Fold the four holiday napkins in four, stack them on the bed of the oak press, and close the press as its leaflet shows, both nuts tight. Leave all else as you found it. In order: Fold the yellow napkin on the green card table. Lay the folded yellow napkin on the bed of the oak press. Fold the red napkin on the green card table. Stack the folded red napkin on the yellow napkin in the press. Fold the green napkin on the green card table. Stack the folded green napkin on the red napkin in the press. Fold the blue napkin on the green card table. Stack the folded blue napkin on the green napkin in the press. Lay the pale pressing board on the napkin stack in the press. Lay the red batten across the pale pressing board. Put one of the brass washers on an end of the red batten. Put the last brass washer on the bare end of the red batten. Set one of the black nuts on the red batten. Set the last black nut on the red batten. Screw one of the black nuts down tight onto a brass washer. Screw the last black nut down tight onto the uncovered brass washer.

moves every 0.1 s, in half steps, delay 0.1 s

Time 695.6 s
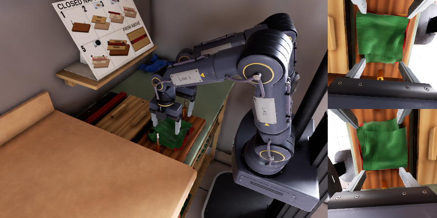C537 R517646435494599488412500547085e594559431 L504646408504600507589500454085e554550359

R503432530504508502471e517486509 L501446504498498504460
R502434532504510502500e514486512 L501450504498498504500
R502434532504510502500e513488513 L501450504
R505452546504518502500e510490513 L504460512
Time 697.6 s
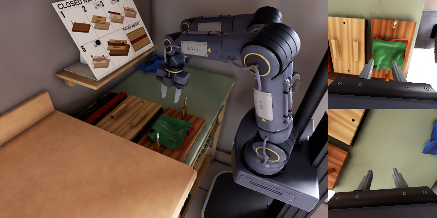C537 R519633503483598511495488599050e586558446 L507626429494599509588510453045e557548363

R494526580501534507496 L505500519501504502500
R494526580501534507500 L505498519500504503500
R495526582500536510500 L506496521500504503500
R495526582500536510500e462532539 L506498521501506502500
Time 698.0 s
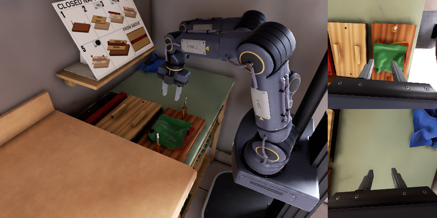C537 R517639520481597516522488597046e578563453 L508626433493599509586510451045e556548365

R495524582502536509500e461536541 L506500521500506500500
R490528579501536507500e459542542 L503500518500504500500
R481532570499538508500e459546542 L504498515500504500500
R477534561499538508500e462550539 L503498513
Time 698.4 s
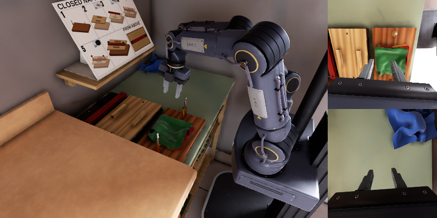C537 R515645537480596521547490588046e570570462 L509626437493599509584511448045e554548368

R477532558500536510500e465550540 L501498512498504501500
R477534561500538510500 L501498512
R476534564499538508500 L503498513501504502500
R477532561499536508500 L503500513
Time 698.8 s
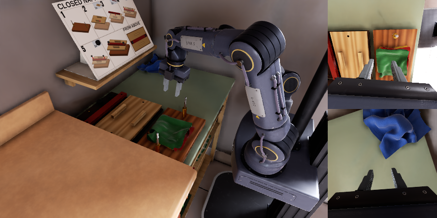C537 R510653551481595526570495571046e562581470 L509626440493599509583511445045e553549370

R478532560499538508500 L503500513500504500500
R485522539499526508500
R493510518 L502498503
R500498503501502502500
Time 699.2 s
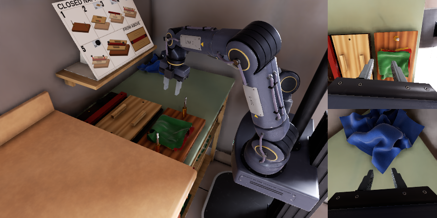C537 R505659562483594529586499552046e558591480 L509626443493599509582511443045e552549371

hold
R502498499500500500500
hold
hold
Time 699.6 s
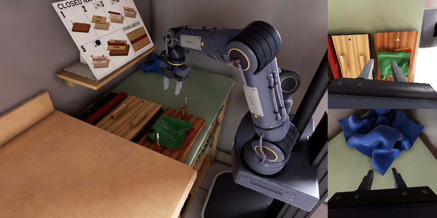C537 R505659563483594530586500551046e558592481 L509626443493599509582511443045e552549371

R503498498
R502498496 L500500497
hold
hold
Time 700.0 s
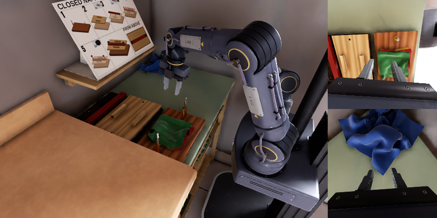C537 R505659563482594529586500551046e558591480 L509626443493599509582511443045e552549371

L502498499
hold
R501502502496500498500
R495518506485500491500
R491534512476500486500
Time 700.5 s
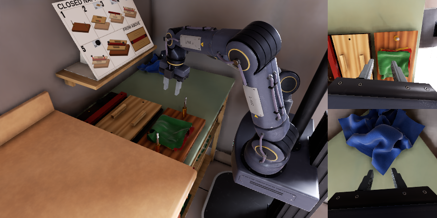C537 R505660563484595527586500551046e558592481 L509626442493599509582511443045e552549371

R491538515473500485500
R494534512477502487500
R498524507483502491500
R501516502
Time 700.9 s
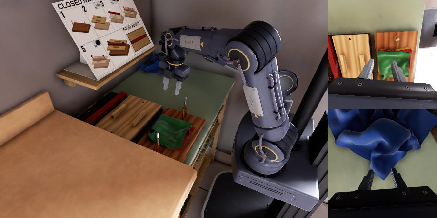C537 R503668566495599511587499550046e560605500 L509626443493599509582511443045e552549371

R502508499
R501506494
R502508496
R502510499
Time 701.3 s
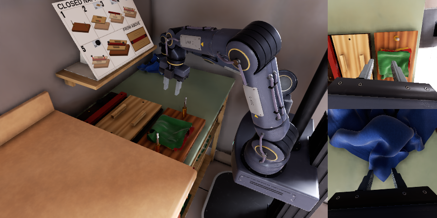C537 R503670565495600508587500550046e562610506 L509626442493599509582511443045e552549371

R503506500
hold
R502500499500500500497
R502500499500500500496
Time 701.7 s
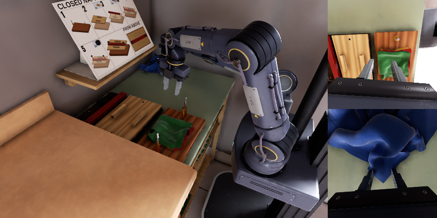C537 R503672566495600508587500550046e561610505 L509626442493599509582511443045e552549371

R503500498500500500508
hold
hold
R502500499500498500497
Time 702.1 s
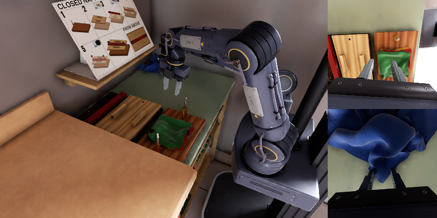C537 R503672566495600508587500550042e561610505 L509626442493599509582511443045e552549371

hold
hold
hold
R502500499501500502494
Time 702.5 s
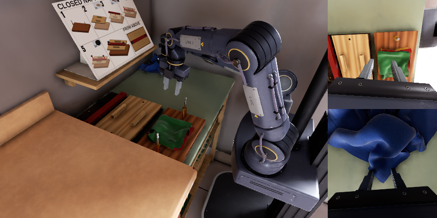C537 R503672566495600508586500551039e562610506 L509626442493599509582511443045e552549371

hold
hold
R503500498500500500495
hold
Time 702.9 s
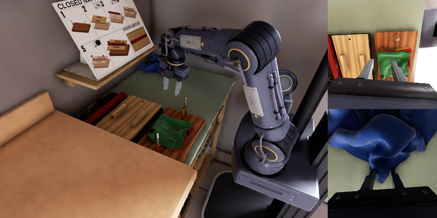C537 R503672566495599509586500551033e561610505 L509626442493599509582511443045e552549371

hold
R502500499500502500495
hold
R504500499500500500500
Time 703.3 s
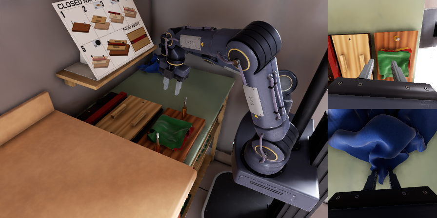C537 R503672566495600508587500550028e561610505 L509626442493599509582511443045e552549371

hold
R502500499
hold
hold
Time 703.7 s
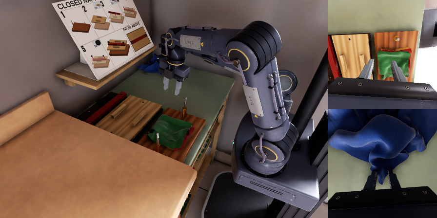C537 R503672566495600508586500550028e561610505 L509626442493599509582511443045e552549371

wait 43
R503500498500500500493
hold
hold
R502500499500500500504
hold
hold
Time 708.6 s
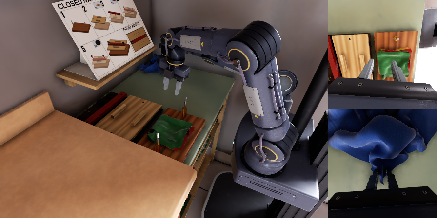C537 R503672566495600508586500550021e561610505 L509626442493599509582511443045e552549371

R503500498500500500496
hold
R502500499501500502494
hold
hold
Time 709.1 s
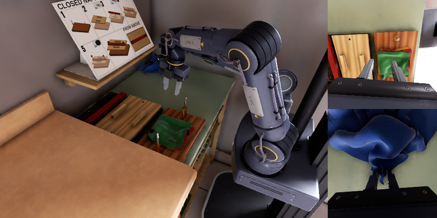C537 R503672566495600508586500550022e561610505 L509626442493599509582511443045e552549371

hold
R502500499500500500495
hold
hold
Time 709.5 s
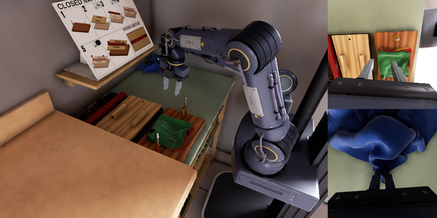C537 R503672566495600508586500550011e561610505 L509626442493599509582511443045e552549371

R504500499500500500497
R504500499500500500497
R503500498500500500497
hold
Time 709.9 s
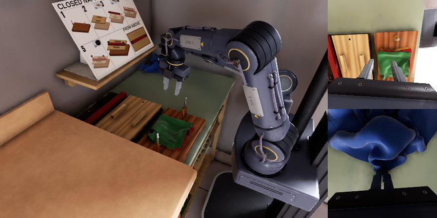C537 R503672566495600508586500550006e561610505 L509626442493599509582511443045e552549371

hold
hold
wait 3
R502500499500500500490
hold
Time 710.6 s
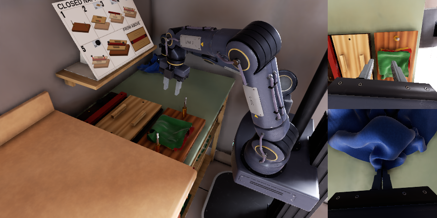C537 R503671566495600508586500550002e561610505 L509626442493599509582511443045e552549371

hold
hold
hold
R507490489504500502500
R513480480505500504500
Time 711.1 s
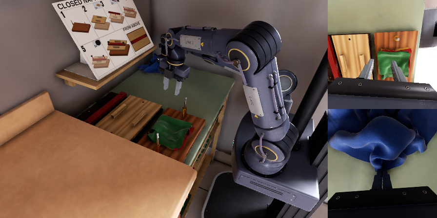C537 R503671566495600508586500550002e561610505 L509626443493599509582511443045e552549371

R515470473507500502500e483454435
R516472472507498502500e486462440
R521482458
R526492445499496498500
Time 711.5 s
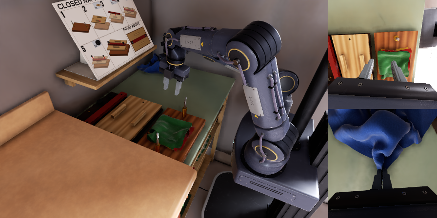C537 R506667560492599513586500551002e558600493 L509626442493599509582511443045e552549371

R529494440
R531494438498496497500
R531494436496496498500
R529496440496496498500
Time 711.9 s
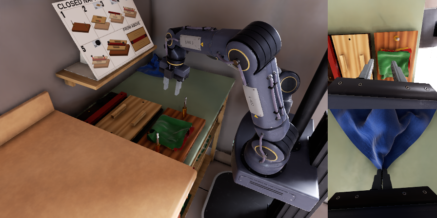C537 R511666548493599511585500553002e558591479 L509626442493599509582511443045e552549371

R529498440499496498500e506476442
R529496440499494498500e508478441
R531494438498494497500
R532494443496496498500
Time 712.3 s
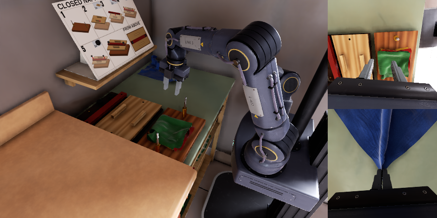C537 R517665535494599509583500556002e560585466 L509626442493599509582511443045e552549371

R538498451499492498500
R546500462499486498500
R550500466499484498500
R550500469499484498500e522474476
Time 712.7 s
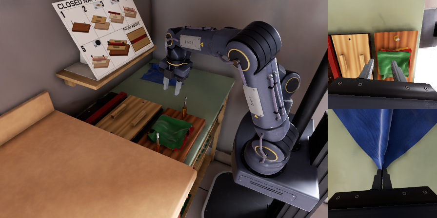C537 R526665525494600508578500562002e564578458 L509626442493599509582511443045e552549371

R548500468499482498500e522476476
R548498468499484498500e524474479
R550498469499484498500e527472482
R550500469499484498500e528472484
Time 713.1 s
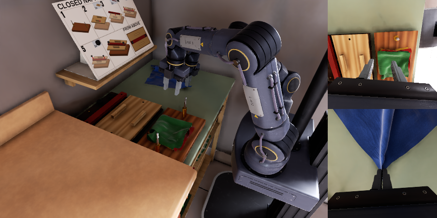C537 R536665518494600506570500571002e569572453 L509626442493599509582511443045e552549371

R550500469500484500500e528474484
R550500469500484500500
R548500478499484498500
R549500488499486498500
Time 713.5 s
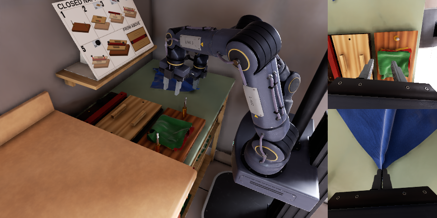C537 R546665512493600505561500579002e576565449 L509626442493599509582511443045e552549371

R549500492500486500500
R549500492500486500500
R548500490500486500500e522482503
R549500492500486500500
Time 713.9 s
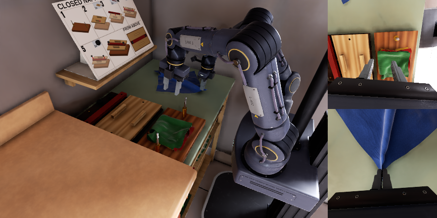C537 R556666510493600504553500585002e582560450 L509626442493599509582511443045e552549371

R547500492500486500500
R548500493500486500500
R548502493499488498500
R549502492499488498500
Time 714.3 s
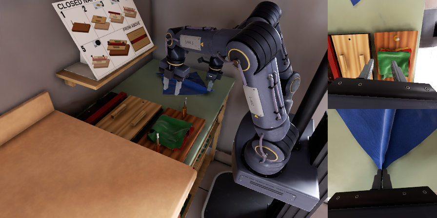C537 R565666509492600503544500590002e588555452 L509626442493599509582511443045e552549371

R549500492502486499500
R547500492502486499500
R528500494e515492503
R510500497500498500500e502500499
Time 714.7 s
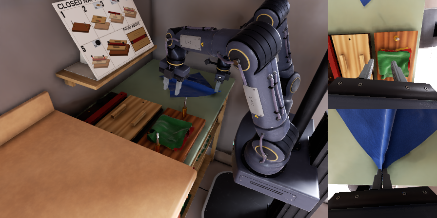C537 R575666507493600503535500594002e595551454 L509626442493599509582511443045e552549371

Re496502498
hold
hold
L506504534
L509510567497500500500
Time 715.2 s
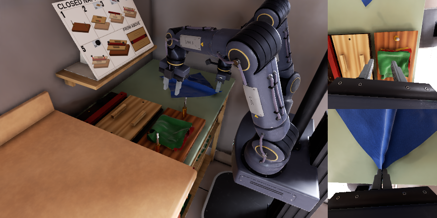C537 R575666507493600503535500594002e595551454 L509626442493599509582511443045e552549371

L511514583496500498500
L510514581
L510514581497500500500
L510514581497500500500
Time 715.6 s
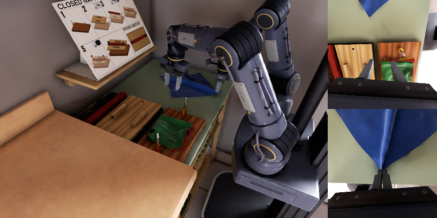C537 R575666507493600503535500594002e595551454 L510628458494600507582509443045e546553384

L508514582497500500500
L508514579499500498500
L509526567499500498500
L509538554499502498500
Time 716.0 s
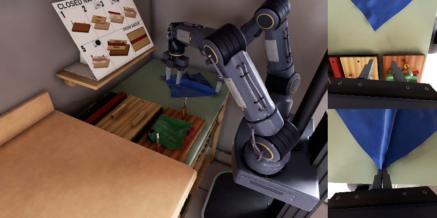C537 R575666507493600503535500594002e595551454 L512632475495600505582507443045e542559400

L507546545
L508546547499502498500
L508546547
L508546547499502498500
